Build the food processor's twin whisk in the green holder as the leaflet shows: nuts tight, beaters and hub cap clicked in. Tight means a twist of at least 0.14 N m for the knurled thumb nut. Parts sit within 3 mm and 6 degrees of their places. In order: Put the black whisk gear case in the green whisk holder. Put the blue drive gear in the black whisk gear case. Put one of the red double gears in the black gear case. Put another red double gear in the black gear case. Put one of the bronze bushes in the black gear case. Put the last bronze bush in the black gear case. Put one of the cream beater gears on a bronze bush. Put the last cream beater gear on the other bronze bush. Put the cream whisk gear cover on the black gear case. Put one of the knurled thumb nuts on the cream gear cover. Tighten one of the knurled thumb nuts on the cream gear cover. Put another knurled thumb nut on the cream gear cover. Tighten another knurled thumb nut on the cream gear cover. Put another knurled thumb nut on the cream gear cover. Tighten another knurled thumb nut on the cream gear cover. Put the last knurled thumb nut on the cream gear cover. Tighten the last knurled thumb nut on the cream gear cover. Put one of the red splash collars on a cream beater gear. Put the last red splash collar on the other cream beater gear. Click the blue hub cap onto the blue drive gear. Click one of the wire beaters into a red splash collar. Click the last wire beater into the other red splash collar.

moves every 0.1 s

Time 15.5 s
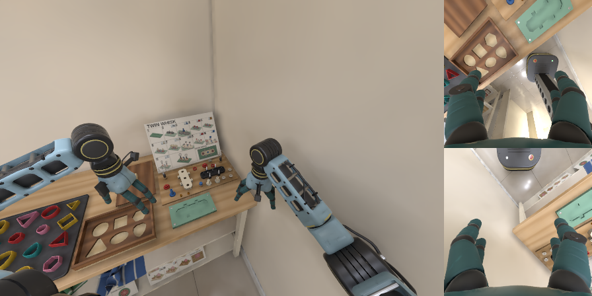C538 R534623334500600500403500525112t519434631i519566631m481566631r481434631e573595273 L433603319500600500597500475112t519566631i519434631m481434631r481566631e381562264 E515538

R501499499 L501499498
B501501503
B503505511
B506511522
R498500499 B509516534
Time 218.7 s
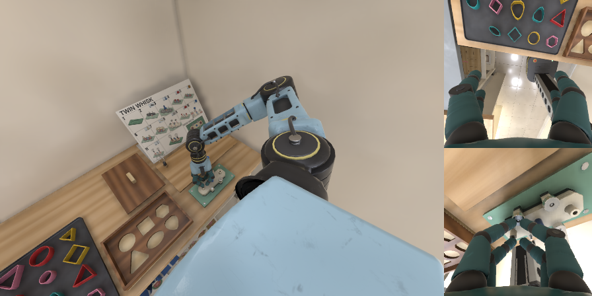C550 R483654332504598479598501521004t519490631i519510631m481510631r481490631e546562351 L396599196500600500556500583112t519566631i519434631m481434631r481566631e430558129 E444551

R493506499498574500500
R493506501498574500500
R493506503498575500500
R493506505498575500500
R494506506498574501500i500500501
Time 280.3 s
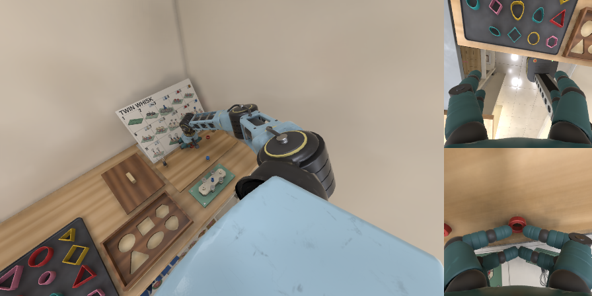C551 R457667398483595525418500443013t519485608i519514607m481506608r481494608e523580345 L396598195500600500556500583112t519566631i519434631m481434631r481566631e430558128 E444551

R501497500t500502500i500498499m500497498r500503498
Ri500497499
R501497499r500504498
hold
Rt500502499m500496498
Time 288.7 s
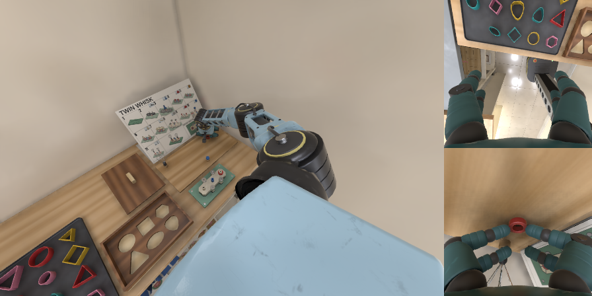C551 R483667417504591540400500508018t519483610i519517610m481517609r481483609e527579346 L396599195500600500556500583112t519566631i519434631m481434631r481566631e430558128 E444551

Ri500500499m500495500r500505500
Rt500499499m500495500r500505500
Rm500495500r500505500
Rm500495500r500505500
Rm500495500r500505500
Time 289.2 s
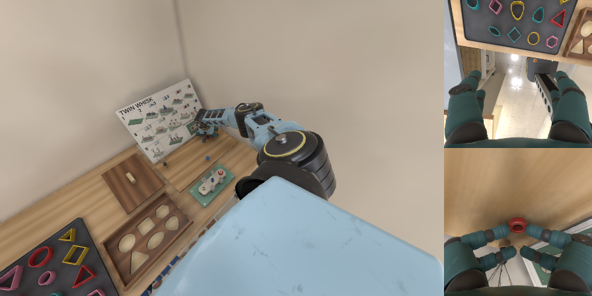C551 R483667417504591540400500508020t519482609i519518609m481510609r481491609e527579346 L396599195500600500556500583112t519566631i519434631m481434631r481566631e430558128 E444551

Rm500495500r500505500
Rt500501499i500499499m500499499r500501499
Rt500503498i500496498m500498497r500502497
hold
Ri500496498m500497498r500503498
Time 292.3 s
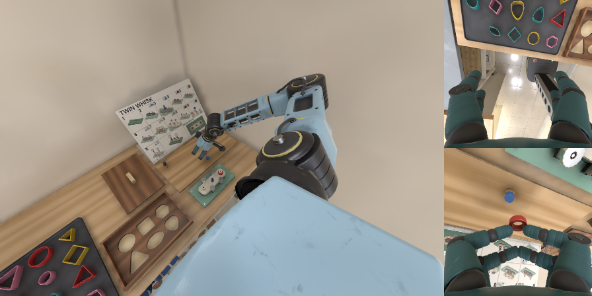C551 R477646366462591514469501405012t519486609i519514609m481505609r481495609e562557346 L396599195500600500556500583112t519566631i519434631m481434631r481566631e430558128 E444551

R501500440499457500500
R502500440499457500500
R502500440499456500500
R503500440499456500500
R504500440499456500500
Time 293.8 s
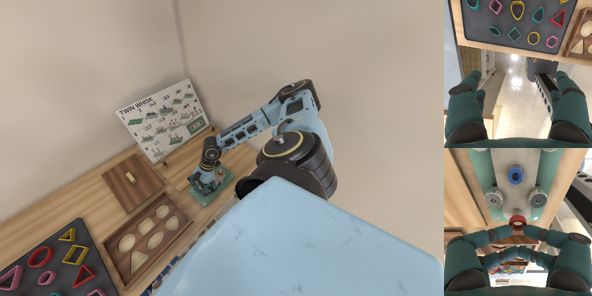C551 R480653321473592471574501433012t519486609i519514609m481506609r481494609e559562347 L396599195500600500556500583112t519566631i519434631m481434631r481566631e430558128 E444551

R500500500
R499501501500501500500
R499502501
R500503500
R500504499
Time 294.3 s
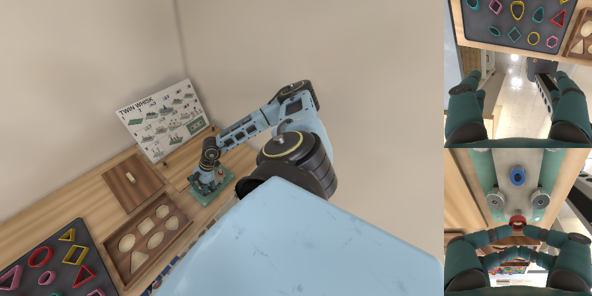C551 R479654321473592471574501433012t519486609i519514608m481506609r481494609e558563347 L396599195500600500556500583112t519566631i519434631m481434631r481566631e430558128 E444551

R501505499
R501506500
R501508500
R501508500
R501507499
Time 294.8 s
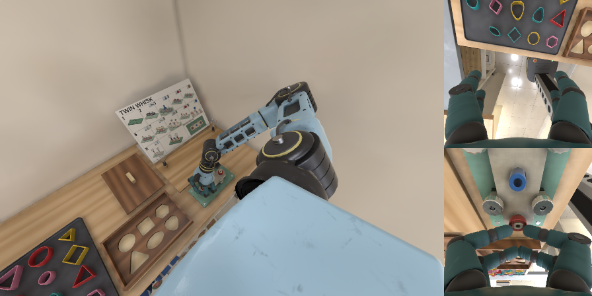C551 R479657321473592471574501433012t519486609i519514608m481506609r481494609e557564347 L396599195500600500556500583112t519566631i519434631m481434631r481566631e430558128 E444551

hold
hold
hold
hold
hold
Rt500501499i500498499m500498498r500502498
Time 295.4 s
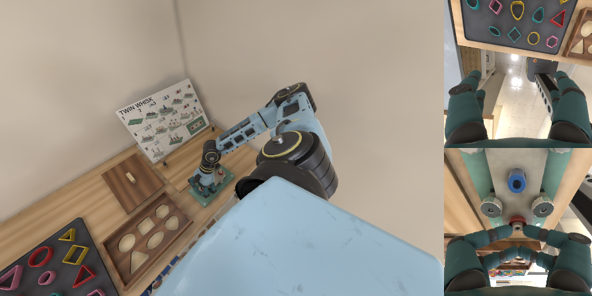C551 R479658321473592471574501433012t519486609i519514608m481506609r481494609e557564347 L396599195500600500556500583112t519566631i519434631m481434631r481566631e430558128 E444551

Rt500501500i500500501m500501500r500501500
Rt500498500i500502500m500502500r500498500
R500499500t500495500i500505500m500504500r500496500
R501493500t500490500i500510500m500515499r500484499
R501488500t500494500i500506500m500514500r500485500
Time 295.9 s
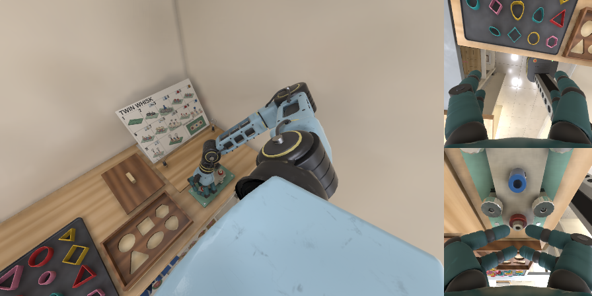C551 R479658321473592471574501433022t519480609i519519609m481512609r481489609e557564347 L396599195500600500556500583112t519566631i519434631m481434631r481566631e430558128 E444551

R501489499
Ri500501500
hold
hold
hold
Rt500495507i500505507m500505507r500495507
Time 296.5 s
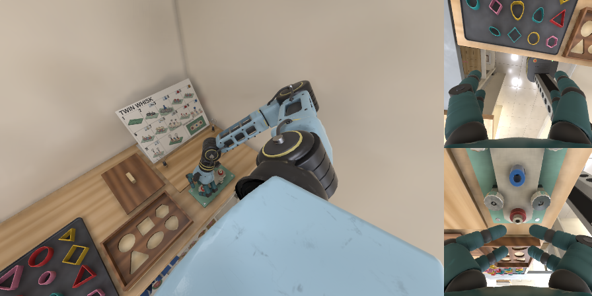C551 R479655321473592471574501433029t519477609i519523609m481523610r481477610e558563347 L396599195500600500556500583112t519566631i519434631m481434631r481566631e430558128 E444551

Rt500482517i500519518m500519517r500482517
Rt500469521i500534521m500534521r500467521
Rt500466514i500533515m500533515r500467515
Rt500478505i500526505m500526505r500473505
Rt500488499m500514500
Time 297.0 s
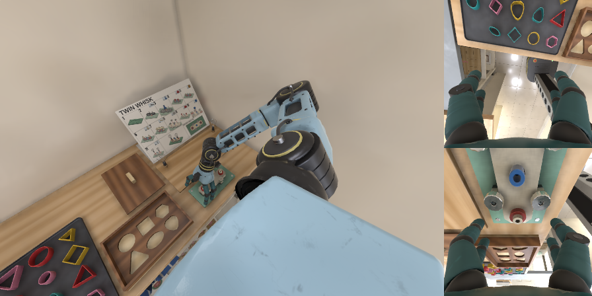C551 R479655321473592471574501433108t519438632i519562631m481562631r481438631e558563347 L396599195500600500556500583112t519566631i519434631m481434631r481566631e430558128 E444551

Rt500495499
hold
R501498500t500505500i500493500m500493500r500507500
R501494500t500513500i500487500m500487500r500513500
R501490500t500512500i500488500m500488500r500512500
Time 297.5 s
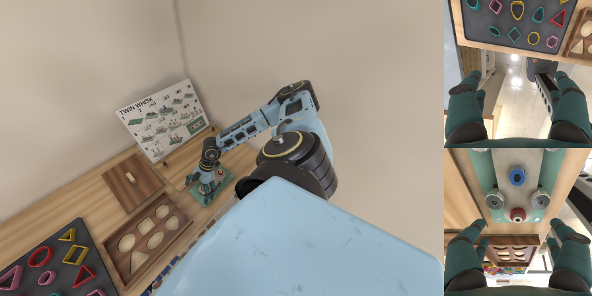C551 R479654321473592471574501433097t519444631i519557631m481557631r481443631e558563347 L396599195500600500556500583112t519566631i519434631m481434631r481566631e430558128 E444551

R501485503500498500500t500512500i500488500m500488500r500512500
R501482507500495500500t500512500i500488500m500488500r500512500
R502484516500492499500t500512500i500488500m500488500r500512500
R503489524501489499500t500512500i500488500m500488500r500512500
R504494532501487499500t500512500i500488500m500488500r500512500
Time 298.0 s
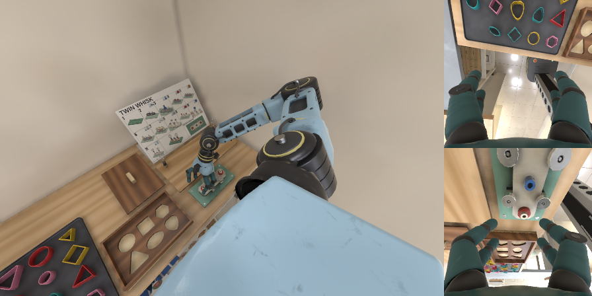C551 R480648327476592469580500440061t519462631i519540631m481540631r481460631e560560347 L396599195500600500556500583112t519566631i519434631m481434631r481566631e430558129 E444551

R504497537501485499500t500512500i500488500m500488500r500512500
R504499539501485499500t500512500i500488500m500488500r500512500
R504500540501485499500t500505500i500488500m500488500r500512500
R505500540502485500500t500505500i500495500m500495500r500505500
R505500540502484500500t500504500i500495500m500495500r500505500
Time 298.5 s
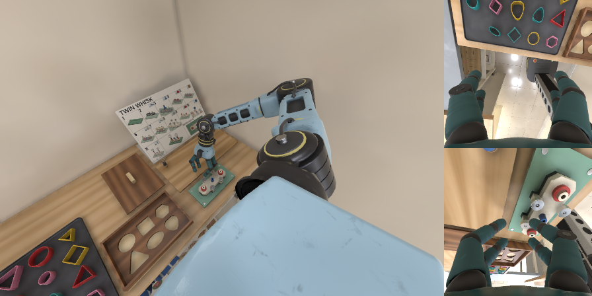C551 R482648344485593466592500460034t519475631i519525631m481525631r481474631e557561348 L396599195500600500556500583112t519566631i519434631m481434631r481566631e430558128 E444551

R505500540502484500500t500507499i500491498m500491498r500509498
R505499539502485499500t500501500i500498500m500498500r500502500
R505500537502486499500r500501500
R504500534502487499500r500498500
R504502528502489499500i500501500m500501500r500499500
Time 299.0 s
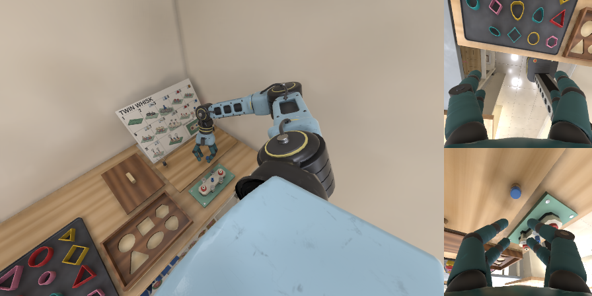C551 R484648361493593465598500481029t519477631i519522631m481522631r481478631e550564349 L396599195500600500556500583112t519566631i519434631m481434631r481566631e430558128 E444551

R504504522502491500500
R503507514502494500500
R502508507501496500500
R501507502
hold
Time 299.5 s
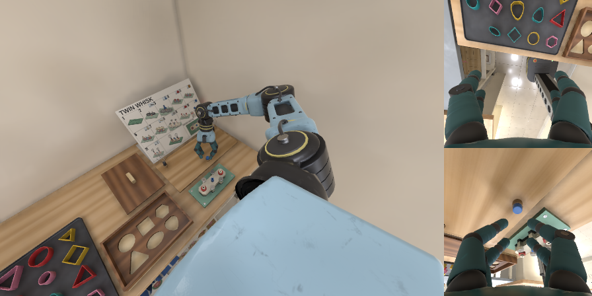C551 R484651366496594465599500489029t519477631i519522631m481522631r481478631e546567349 L396598195500600500556500583112t519566631i519434631m481434631r481566631e430558128 E444551

hold
hold
hold
R501505499501500500500
R501511499
R500517500
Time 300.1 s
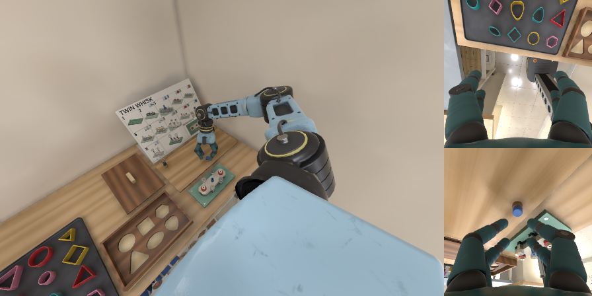C551 R484653366496594466599500489029t519477631i519522631m481522631r481478631e546567349 L396599195500600500556500583112t519566631i519434631m481434631r481566631e430558128 E444551

R500519500
R501517500
R501513499
R501507499
hold
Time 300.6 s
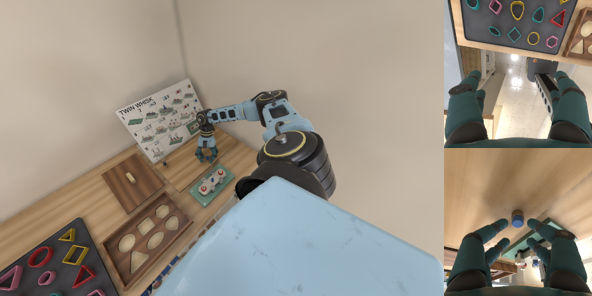C551 R484660366496594466599500489029t519477631i519522631m481522631r481478631e543570349 L396599195500600500556500583112t519566631i519434631m481434631r481566631e430558128 E444551

hold
hold
Rt500505500i500495500m500495500r500504500
hold
Rt500505500m500495500r500504500
Rt500505500i500495500m500495500r500504500
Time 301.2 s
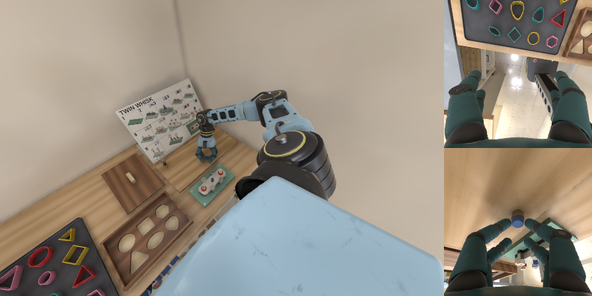C551 R484660366496594466599500489019t519483631i519518631m481518631r481482631e543571349 L396599195500600500556500583112t519566631i519434631m481434631r481566631e430558128 E444551

Rt500505500i500495500m500495500r500504500
Rt500505500i500495500m500495500r500504500
Rt500500499i500501500m500495500r500504500
Rm500495500r500504500
Rm500495500r500504500
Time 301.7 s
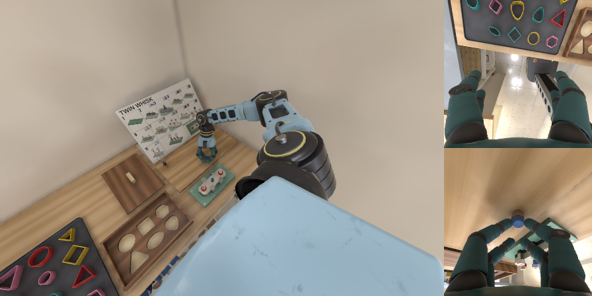C551 R484660366496594466599500489017t519484631i519518632m481510631r481487631e543570349 L396599195500600500556500583112t519566631i519434631m481434631r481566631e430558128 E444551

Rm500495500r500504500
Rt500499500m500495500r500504500
Rm500496500r500504500
Ri500499500r500504500
Rr500505500
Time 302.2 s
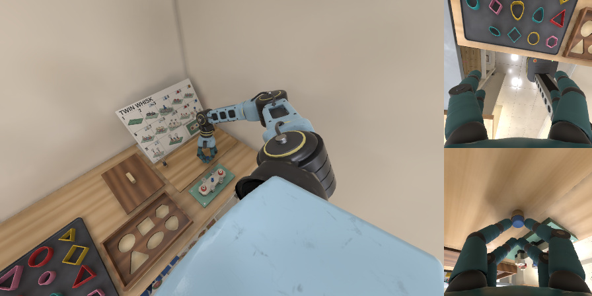C551 R484660366496594466599500489018t519483631i519517631m481506632r481492631e543570349 L396599195500600500556500583112t519566631i519434631m481434631r481566631e430558128 E444551

Rt500503499i500493498m500494497r500505498
Rt500509497i500484494m500484492r500514493
Rt500500501i500498499m500497499r500503499
Rt500505498i500491497m500489495r500511495
Rt500512495i500482492m500481489r500520489
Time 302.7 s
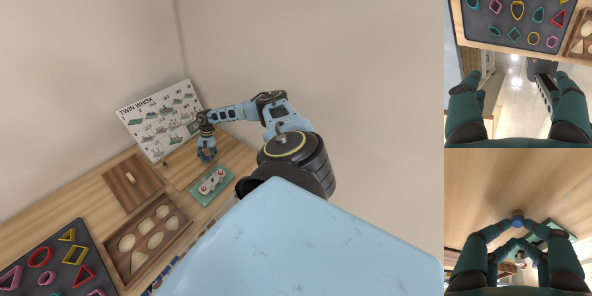C551 R484660366496594466599500489014t519484631i519514631m481505631r481493631e543570349 L396599195500600500556500583112t519566631i519434631m481434631r481566631e430558128 E444551

Rt500516493i500478489m500476485r500525486
Rt500514494i500478489r500524486
hold
hold
R501493499
R501486498
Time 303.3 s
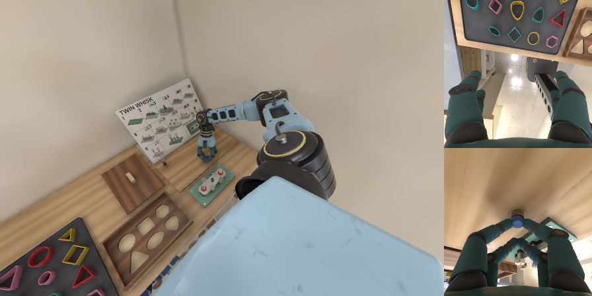C551 R484659366496594466599500489012t519485630i519514630m481504631r481494631e543570349 L396599195500600500556500583112t519566631i519434631m481434631r481566631e430558128 E444551

R502475494
R504468488
R507470472
R511477456500499500500
R514487443
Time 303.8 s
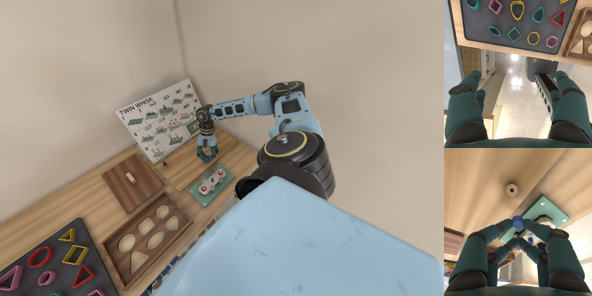C551 R487647356496594467599500489012t519485630i519514630m481504631r481494631e552564349 L396599195500600500556500583112t519566631i519434631m481434631r481566631e430558128 E444551

R515494439499498500500
R514498442
R512501449
R509503462
R507505473
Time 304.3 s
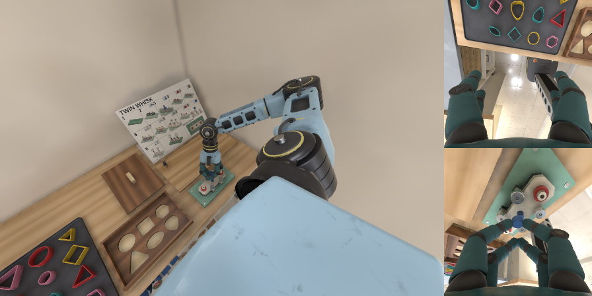C551 R491647334497594467600500491012t519485630i519514630m481504631r481494631e560559347 L396599195500600500556500583112t519566631i519434631m481434631r481566631e430558129 E444551

hold
R502502494499499500500
R501500498
hold
hold
R502501499
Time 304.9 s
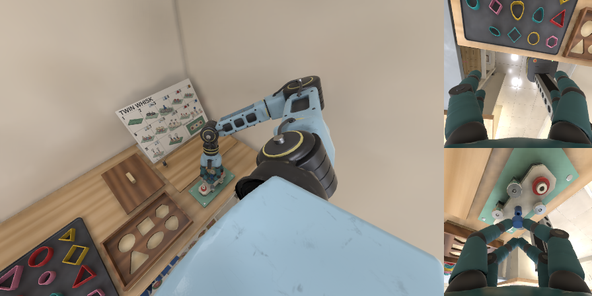C551 R492648332497594466600500492012t519485630i519514630m481504631r481494631e561559346 L396599195500600500556500583112t519566631i519434631m481434631r481566631e430558128 E444551

R502502500499500500500
R502503500
R501503500
R501504499
R501505499
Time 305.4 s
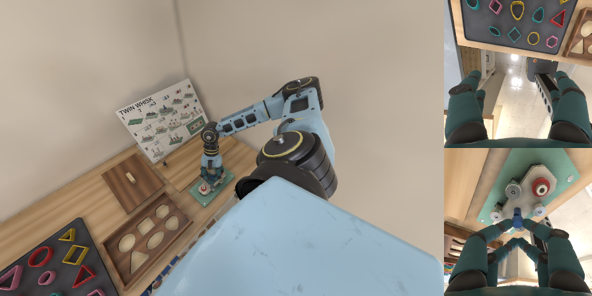C551 R492650332497594465600500492012t519485630i519514630m481504631r481494631e560560346 L396599195500600500556500583112t519566631i519434631m481434631r481566631e430558128 E444551

R501506499
R500507500
R500509500
R501510499
R501509499
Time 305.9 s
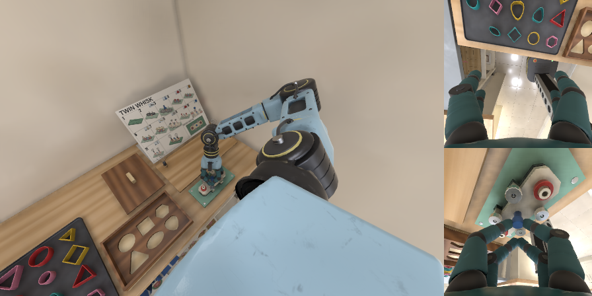C551 R492653332497594465600500492012t519486630i519514630m481504631r481494631e559561347 L396599195500600500556500583112t519566631i519434631m481434631r481566631e430558129 E444551

R501509500
hold
hold
hold
R502502500t500506498i500488496m500488494r500512494
R502498500t500499500i500499500m500501500r500501500
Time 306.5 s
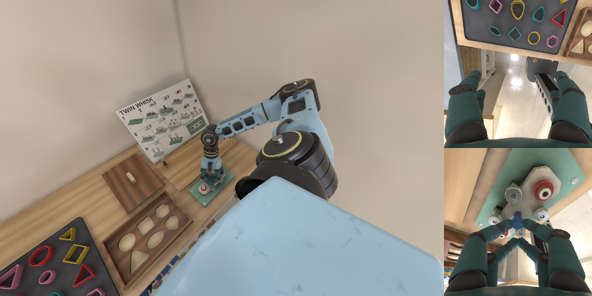C550 R492653332497594466600500492013t518485629i519514630m481505631r481494631e559561347 L396599196500600500556500583112t519566631i519434631m481434631r481566631e430558129 E444551

Rt500498500i500502500m500502500r500498500
R501497500t500497500i500504500m500504500r500496500
R500490500t500490500i500511500m500515499r500484499
R499482500500502501500t500475501i500524501m500529500r500472500
R492480502501509500500t500481501i500518501m500526500r500475500
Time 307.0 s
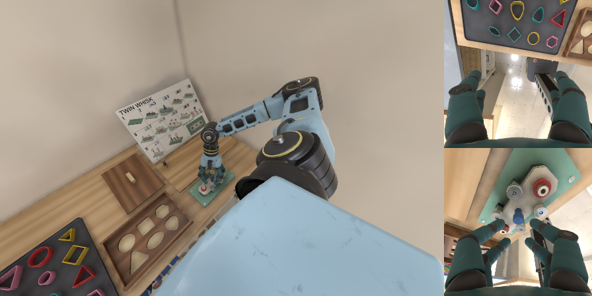C551 R492649332496594466600500490048t518467631i519531631m481525632r481474632e560560346 L396598195500600500556500583112t519566631i519434631m481434631r481566631e430558128 E444551

R482483506502520500500t500491501
R468487511503533499500i500503500
R455490516503544499500e484504506
R448491520504550498500e478509507
R445491522504553498500e471510508
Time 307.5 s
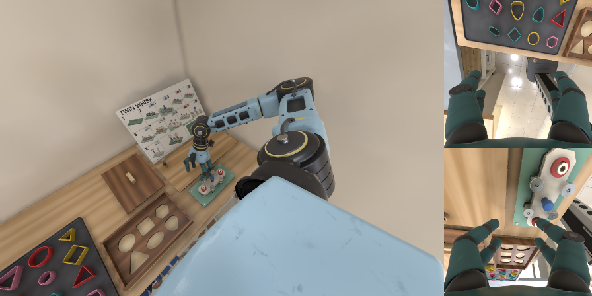C551 R475644339482596476579499439057t518463631i519537631m481536631r481463631e556561348 L396599195500600500556500583112t519566631i519434631m481434631r481566631e430557128 E444551

R445491523504555497500e468514507
R445491525503555497500e462513507
R445491525503555496500e457516505
R447491526502555496500e451515503
R448491526502555495500e447514500
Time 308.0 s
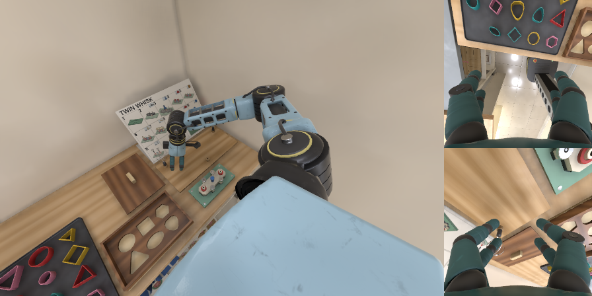C551 R451640350478598497508498400057t518463631i519537631m481537631r481463631e540567350 L396599195500600500556500583112t519566631i519434631m481434631r481566631e430558128 E444551

R449491527501555495500e443511497
R451491526500554496500
R453491525500553496500
R461492521499545497500
R471494516499536498500
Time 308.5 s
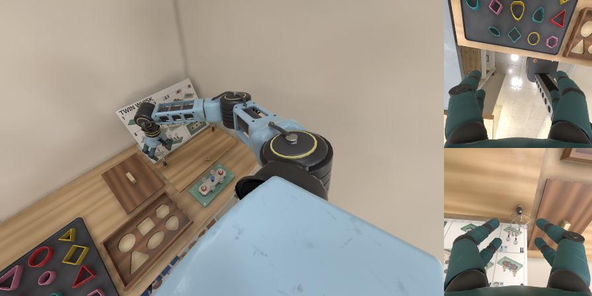C551 R431637361488599508437499422057t518463631i519537631m481537631r481463631e515570347 L396599195500600500556500583112t519566631i519434631m481434631r481566631e431558128 E444551

R484496509500522499500
hold
hold
R501500501
hold
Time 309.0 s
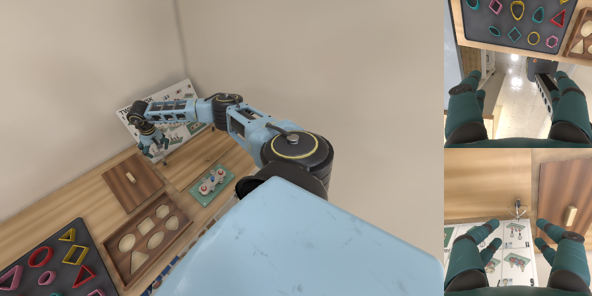C551 R428636363490599510427499432057t518463631i519537631m481537631r481463631e509570345 L396598195500600500556500583112t519566631i519434631m481434631r481566631e431558128 E444551

R501500500
hold
hold
R501504499
R500510499
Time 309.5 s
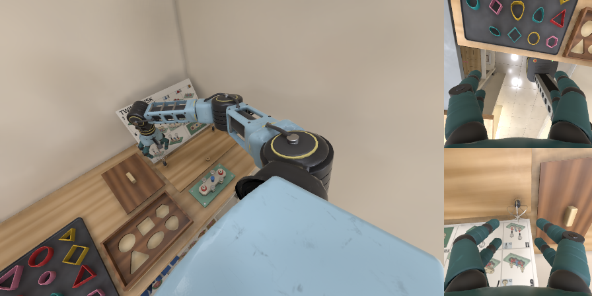C551 R428637363490599510427499432057t518463631i519537631m481537631r481463631e509571345 L396599195500600500556500583112t519566631i519434631m481434631r481566631e431558128 E444551

R500518499
R500522498500500499500
R500525498
R501524499
R501521500
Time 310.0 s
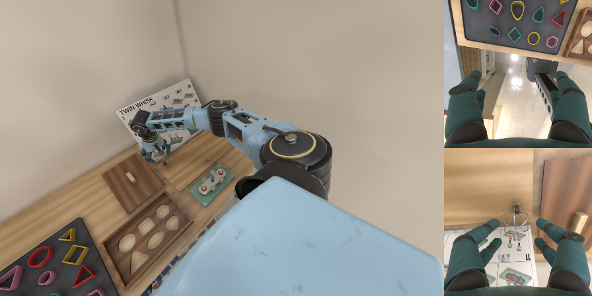C551 R428647362491599510427500432057t518463631i519537631m481537631r481463631e506574343 L396599195500600500556500583112t519566631i519434631m481434631r481566631e431558128 E444551

R502516500
hold
R501504499
hold
hold
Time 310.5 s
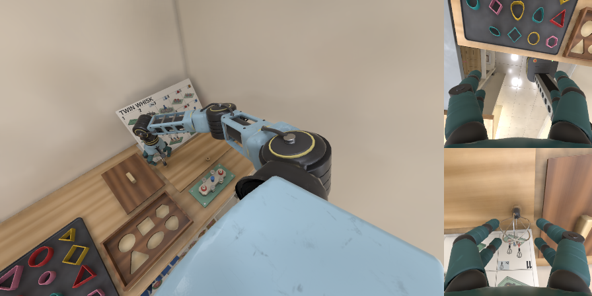C551 R428651362491599510427500432057t518463631i519537631m481537631r481463631e505576342 L396599195500600500556500583112t519566631i519434631m481434631r481566631e431558128 E444551

R501499500
hold
hold
R502499500
R502499501
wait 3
R502503500t500506500i500494500m500494500r500506500
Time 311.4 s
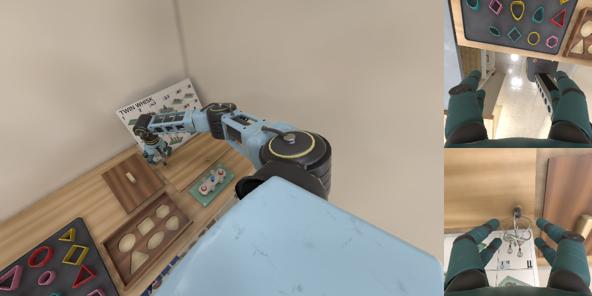C551 R428650363491599510427500432057t518463631i519537631m481537631r481463631e505576342 L396599195500600500556500583112t519566631i519434631m481434631r481566631e431558128 E444551

R502508500501499501500t500512500i500488500m500488500r500512500
R502513500t500512500i500488500m500488500r500512500
R502516500t500503499i500495499m500495499r500505499
R502516500t500514496i500479494m500479494r500521494
R502515500t500505499i500493498m500493498r500507498
